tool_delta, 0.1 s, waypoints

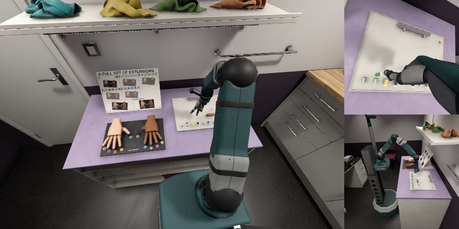R 172 689 544, -26 80 -55, 35 61 72, 0, tips 58 41 117, 20 48 121, 6 40 64. Base. Head -9 52. Camera 781, 0 78 62, 100 0 0

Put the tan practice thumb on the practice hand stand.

R458527480500541554500t500499500i500500500m500500500 B500500500 E501500
